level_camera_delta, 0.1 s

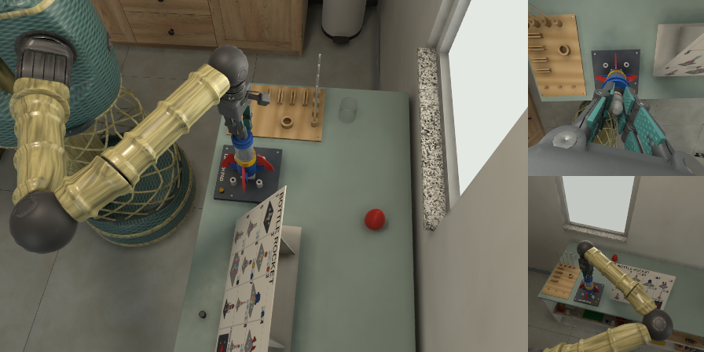R -121 976 666, 1 100 0, -43 0 -90, 17. Base. Camera 1236, -5 88 47, 100 6 0

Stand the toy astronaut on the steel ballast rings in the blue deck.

R500504499500500500494 B500500500
